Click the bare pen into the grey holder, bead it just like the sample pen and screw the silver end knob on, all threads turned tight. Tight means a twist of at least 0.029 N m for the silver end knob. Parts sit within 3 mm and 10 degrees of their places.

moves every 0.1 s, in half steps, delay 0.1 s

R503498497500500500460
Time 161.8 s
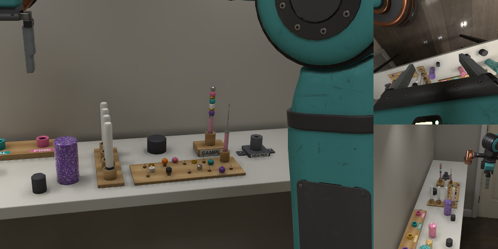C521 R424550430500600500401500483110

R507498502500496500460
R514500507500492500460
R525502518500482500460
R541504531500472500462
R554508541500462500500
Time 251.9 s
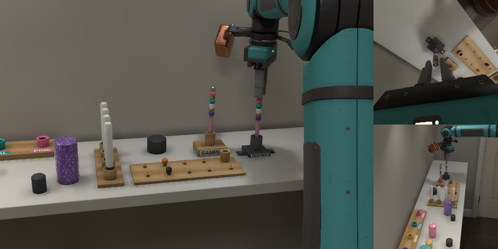C521 R550589534500600500470500404021

R499496498500364500500
R499496498500362500500
R500496497500362500500
R500498497498362501500
R499498498498364501500
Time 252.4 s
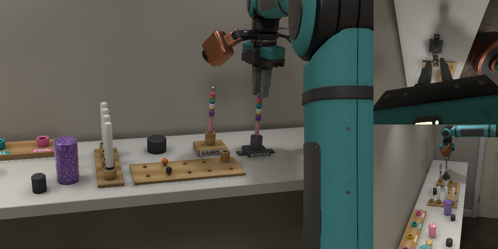C521 R550588534500600501563500422021

R499498498500374500500
R499498498500412500500
R500496497500452500500
hold
R499498498500496500479
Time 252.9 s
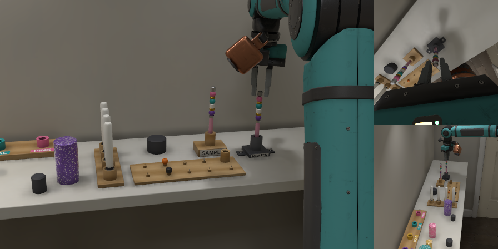C521 R550589534500600500598501479021

R499498498
hold
hold
hold
hold
R500498497499544498500
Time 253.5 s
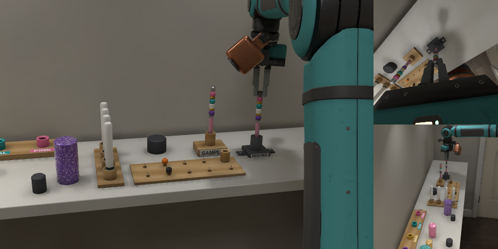C521 R550589534500600500598501479012

R500498497499586498500
R499498498499620498500
R499498498500632500500
R500498497500636500500
R500498497502636499500
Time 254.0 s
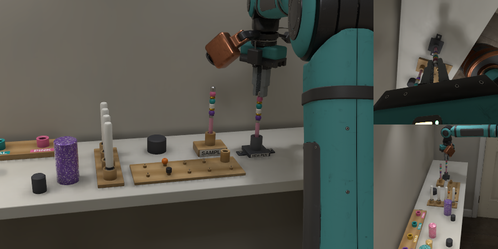C521 R550589534500600500565500424012

R500498497502636499500
R499498498502636499500
R499498498500638500500
R499498498500638500500
R500498497500638500500
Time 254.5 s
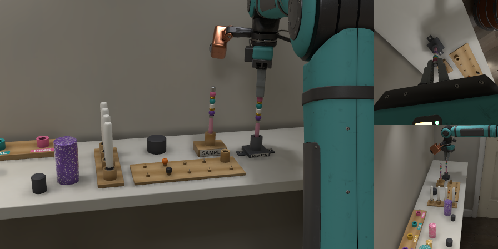C521 R550589534500600500473500404012

R500498497502636499500
R500498497502636499500
R499498498500636500500
R499498498500636500500
R499498498500636500500
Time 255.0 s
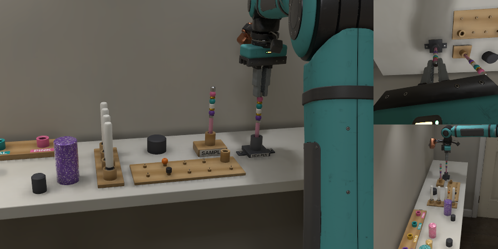C521 R550589534499600500405500468012

R499498498499638498500
R499498498499638498500
R499498498499638498500
R500498497500636500500
R500498497500636500500
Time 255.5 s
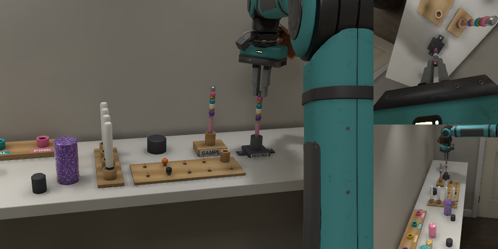C521 R550589534500600500421500561012

R499498498500636500500
R499498498500636500500
R499498498500636500500
R499498498500638500500
R499498498500638500500
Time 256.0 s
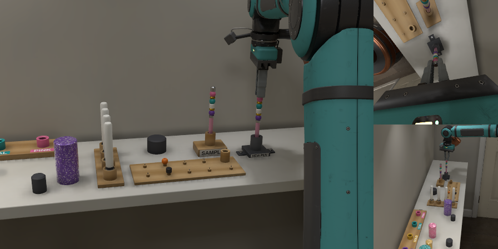C521 R550589534500600500506500600012

R499498498500638500500
R500498497500636500500
R500498497500636500500
R500498497500630500500
R499498498500594500500
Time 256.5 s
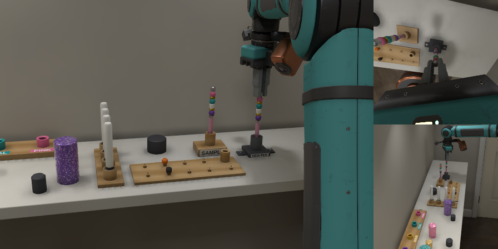C521 R550589534500600500586500551012

hold
hold
hold
R500498497500502500500
hold
